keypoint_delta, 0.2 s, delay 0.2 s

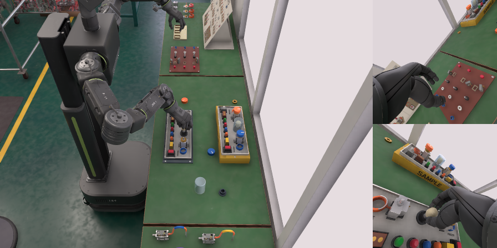R -4 1031 936, 1 100 0, 94 -1 -33, 19, tips 12 22 105, 20 53 106, 5 54 105, -8 34 53, -18 33 48. L -49 900 1544, 0 100 0, -96 0 26, 36, tips 13 -15 105, 20 -64 106, 6 -64 105, -9 -34 55, -18 -33 50. Base. Camera 1090, 0 74 68, 100 -1 0

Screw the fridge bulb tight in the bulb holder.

R500501499495500502505501501t500499500i500502500m500501500r500500500l501500500 L500500500496500501504500499t499501500r500500500l500500500
